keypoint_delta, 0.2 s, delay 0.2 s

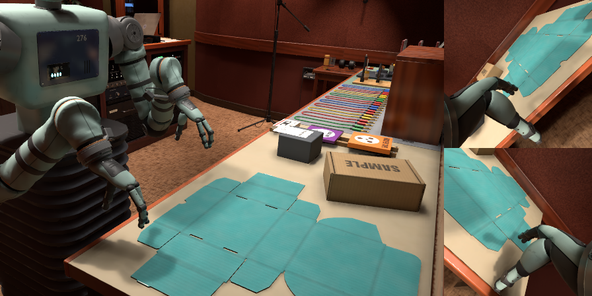R -174 391 632, 0 100 0, 87 0 -49, 81, tips 13 -10 103, 18 89 104, 3 90 105. L -67 360 963, 0 100 0, -87 0 49, 81, tips 13 10 103, 18 -89 104, 3 -90 105. Base. Camera 1278, 2 36 93, 100 -4 0

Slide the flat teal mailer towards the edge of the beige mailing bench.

R520496484492498494496502502 L526500493500498509496502501 B500500500
